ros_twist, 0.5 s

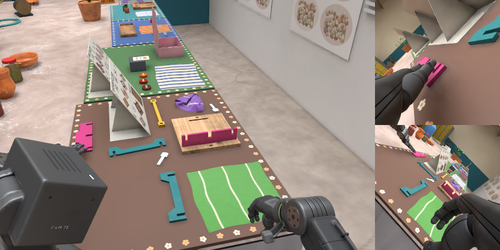R 472 -191 230, 10 15 -98, 57 80 18, 26, tips 12 20 104, 20 59 105, 5 59 105, -8 34 55, -18 33 50. L 576 665 -3, 22 14 -97, -80 -54 -26, 25, tips 47 -87 62, 22 -120 81, 3 -129 86, -15 -121 82, -33 -103 72. Base. Camera -67 -355 851, 70 48 -52, 55 -83 -2

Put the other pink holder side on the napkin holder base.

right_twist: {linear: {x: 0.000, y: 0.000, z: 0.000}, angular: {x: 0.00, y: 0.00, z: 0.00}}
right_gripper: {position: 0.027}
right_thumb: {thumb_x: 0.000, thumb_y: 0.000, thumb_z: 0.000}
right_index: {index_x: 0.000, index_y: 0.000, index_z: 0.000}
right_middle: {middle_x: 0.000, middle_y: 0.000, middle_z: 0.000}
right_ring: {ring_x: 0.000, ring_y: 0.000, ring_z: 0.000}
right_little: {little_x: 0.000, little_y: 0.000, little_z: 0.000}
left_twist: {linear: {x: 0.020, y: 0.014, z: -0.009}, angular: {x: 0.00, y: 0.00, z: 0.00}}
left_gripper: {position: 0.025}
left_thumb: {thumb_x: 0.000, thumb_y: 0.000, thumb_z: 0.000}
left_index: {index_x: 0.000, index_y: 0.000, index_z: 0.000}
left_middle: {middle_x: 0.000, middle_y: 0.000, middle_z: 0.000}
left_ring: {ring_x: 0.000, ring_y: 0.000, ring_z: 0.000}
left_little: {little_x: 0.000, little_y: 0.000, little_z: 0.000}
cmd_vel: {linear: {x: 0.000, y: 0.000}, angular: {z: 0.000}}
